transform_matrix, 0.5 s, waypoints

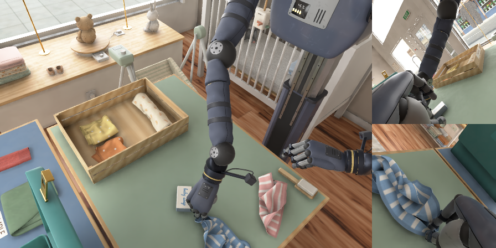R 579 110 815, 0 0 -100, 95 31 1, 0, tips 15 39 125, 17 54 126, 7 44 64, -10 41 57, -22 41 51. L 335 199 994, 28 -49 -82, -40 72 -57, 20, tips 15 -22 124, 16 -71 125, 6 -44 74, -10 -40 66, -21 -39 59. Base. Camera 872 328 1604, -46 -51 -72, -76 65 3
right matrix: -0.308 0.951 0.005 0.579 0.951 0.308 0.004 0.110 0.002 0.006 -1.000 0.815; gripper: 0.000; thumb: 0.015 0.039 0.125; index: 0.017 0.054 0.126; middle: 0.007 0.044 0.064; ring: -0.010 0.041 0.057; little: -0.022 0.041 0.051
left matrix: -0.871 -0.403 0.280 0.335 -0.491 0.719 -0.493 0.199 -0.003 -0.567 -0.824 0.994; gripper: 0.020; thumb: 0.015 -0.022 0.124; index: 0.016 -0.071 0.125; middle: 0.006 -0.044 0.074; ring: -0.010 -0.040 0.066; little: -0.021 -0.039 0.059
base: 0.000 0.000 0.000

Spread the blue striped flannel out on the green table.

right matrix: -0.299 0.954 0.008 0.577 0.954 0.299 0.003 0.109 0.000 0.009 -1.000 0.814; thumb: 0.017 0.056 0.119; index: 0.020 0.034 0.118; middle: 0.007 0.044 0.063; ring: -0.010 0.044 0.056; little: -0.021 0.042 0.051
left matrix: -0.876 -0.398 0.271 0.335 -0.482 0.730 -0.485 0.199 -0.005 -0.556 -0.831 0.994; index: 0.015 -0.070 0.125; middle: 0.006 -0.044 0.075; ring: -0.010 -0.041 0.066
base: 0.000 0.000 0.001
